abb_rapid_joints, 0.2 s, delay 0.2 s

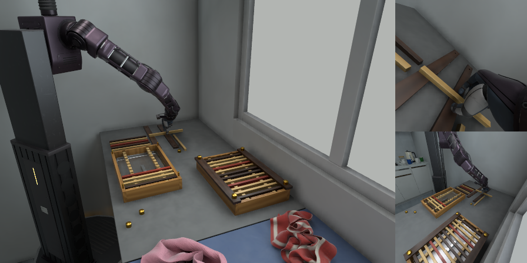R joints 32 48 -70 61 120 -29 -80, 447 -267 25, 2 2 -100, 62 79 3, 13, tips 13 21 104, 13 58 105, 5 36 62, -9 34 55, -18 33 50. Torso joints 850. Base. Camera -718 -1121 614, 81 45 -38, 48 -87 -1
MoveAbsJ [32.0,48.3,-69.8,61.1,119.8,-29.1,-80.1], vmax, fine, tool0;
g_MoveTo 13.3;
Set_thumb [12.7,21.2,104.4];
Set_index [12.7,57.8,105.2];
Set_middle [5.5,36.4,62.3];
Set_ring [-8.6,33.7,55.2];
Set_little [-18.0,32.7,50.2];
Set_torso [849.7];
Set_base [0.0,0.0,0.0];

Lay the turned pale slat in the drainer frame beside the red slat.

MoveAbsJ [32.2,48.3,-69.9,61.1,119.6,-29.0,-79.8], vmax, fine, tool0;
Set_thumb [12.8,21.0,104.5];
Set_index [13.4,57.7,105.2];
Set_middle [5.5,36.5,62.4];
Set_ring [-8.9,34.2,54.8];
Set_little [-17.5,32.9,49.6];
